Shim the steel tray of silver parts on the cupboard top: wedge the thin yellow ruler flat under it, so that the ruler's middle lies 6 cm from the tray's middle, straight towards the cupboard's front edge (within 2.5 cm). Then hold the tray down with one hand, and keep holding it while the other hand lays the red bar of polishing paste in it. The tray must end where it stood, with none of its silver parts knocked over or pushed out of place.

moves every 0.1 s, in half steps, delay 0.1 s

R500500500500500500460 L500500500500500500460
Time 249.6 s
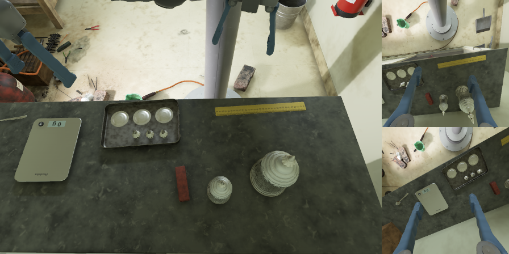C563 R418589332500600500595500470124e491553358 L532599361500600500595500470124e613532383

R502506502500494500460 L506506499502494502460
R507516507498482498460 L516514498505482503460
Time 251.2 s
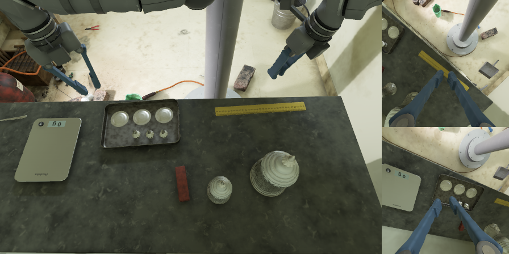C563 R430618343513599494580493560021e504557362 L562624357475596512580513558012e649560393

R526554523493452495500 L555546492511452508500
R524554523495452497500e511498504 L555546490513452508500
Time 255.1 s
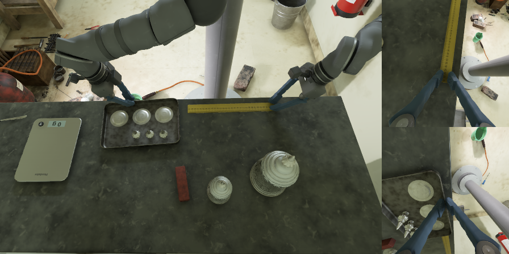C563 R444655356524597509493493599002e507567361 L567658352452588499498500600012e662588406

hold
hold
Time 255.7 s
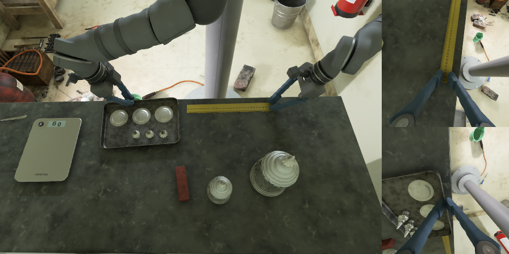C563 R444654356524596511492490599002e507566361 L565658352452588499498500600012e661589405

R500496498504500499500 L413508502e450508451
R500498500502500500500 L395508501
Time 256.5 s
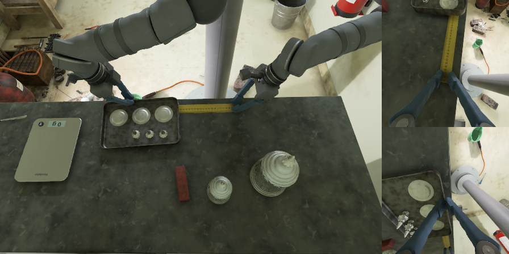C563 R444653356524596513492489599002e507566361 L532658352452588499499500600012e641591388

L375508502
L377508502
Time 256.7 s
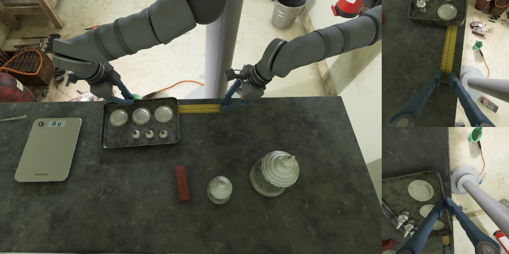C563 R444653356524596513492489599002e507566361 L520658352452588499499500600012e628592382

L379508499
L387508500
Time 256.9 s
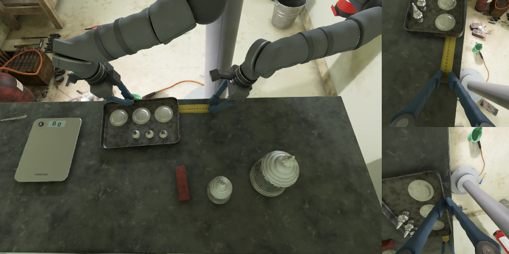C563 R444653356524596513492489599002e507566361 L512658352453588499499500600012e624593380

L397508501
L415508502
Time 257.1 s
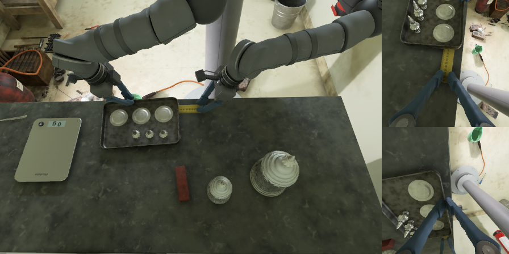C563 R444653356524596513492489599002e507566361 L501658352452588500499500600012e611593377

L434508502
L454508501
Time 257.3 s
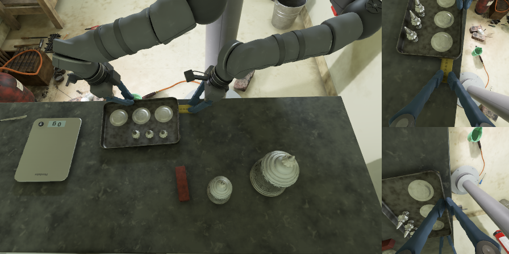C563 R444653356524596513492489599002e507566361 L495658352452588499499500600012e606593376

L468508501
R500504500498500498500e496494499 L482508501
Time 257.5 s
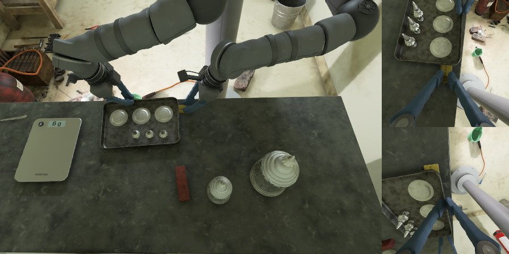C563 R444653356524596513492489599002e507566361 L493658351452588499499500600012e604594375

R500506500494500499500e498496498
R500510500492502499500e498498498
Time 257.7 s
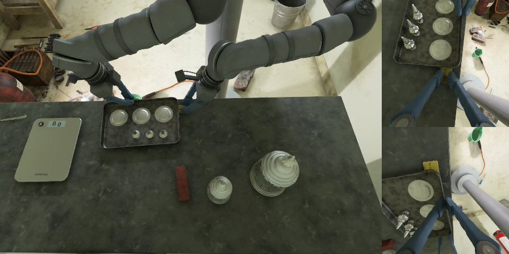C563 R444654356524596511492490599002e507566361 L491658351452588499499500600012e602594375

R500512502492500499500
R500512502494500499500
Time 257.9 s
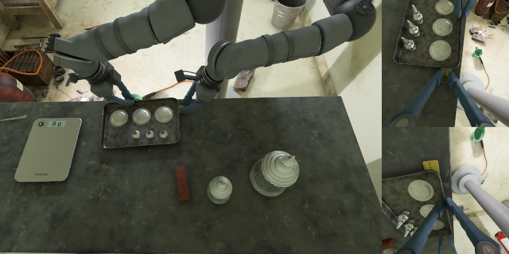C563 R444655356524597509493493599002e507566361 L491658351452588499499500600012e602594375

R500510502494500499516
hold
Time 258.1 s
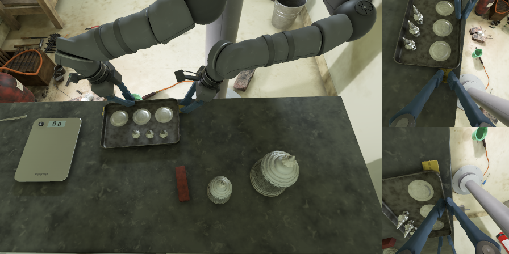C563 R444656356524597507493495600002e507566361 L491658351452588499499500600012e602594375

hold
hold
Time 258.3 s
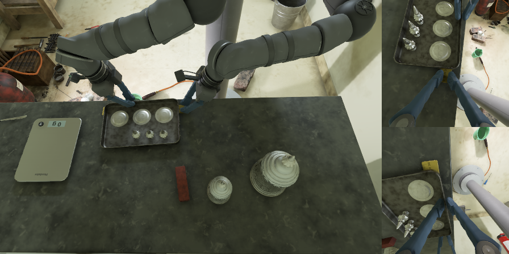C563 R444656356525597506493496600021e507566361 L491658351452588499499500600012e602594375

hold
hold
R500482498
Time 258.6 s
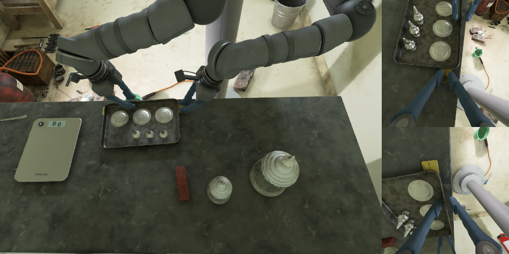C563 R444656356525597506493496600022e507566361 L491658351452588499499500600012e602594375

R501462496500498500500
R508440485498488502500 L498502502
